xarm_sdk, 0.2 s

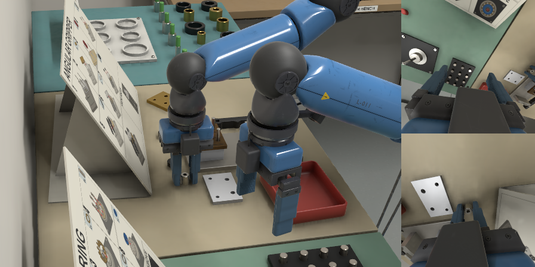R 590 -77 16, 0 0 -100, 100 1 0, 24. L 534 217 162, 0 0 -100, 24 -97 0, 94. Base. Camera 819 961 770, -20 -83 -52, -98 22 4
right.set_servo_cartesian([590.1, -77.0, 16.1, -179.9, 0.1, 90.3])
right.set_gripper_position(214)
left.set_servo_cartesian([534.2, 217.0, 162.2, 179.8, 0.2, 13.9])
left.set_gripper_position(850)
base.move(0.0, 0.0, 0.0)

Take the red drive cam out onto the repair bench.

right.set_servo_cartesian([589.8, -77.3, 16.1, -179.9, 0.1, 90.3])
right.set_gripper_position(269)
left.set_servo_cartesian([533.9, 216.7, 162.5, 179.8, 0.2, 13.9])
base.move(-0.1, 0.1, 0.0)
